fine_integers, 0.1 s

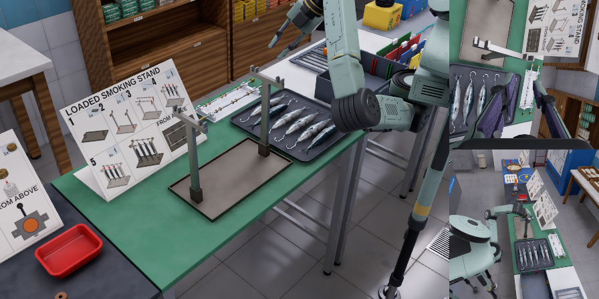R 605 122 362, 54 18 -82, 84 -5 54, 30. Base. Camera 115 1263 947, 41 -68 -61, -87 -50 -2
60504,12197,36231,19538,19526,7746,2979,0,0,0

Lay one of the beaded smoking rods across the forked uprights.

60501,12176,36240,19542,19529,7746,2980,-89,-3914,-1
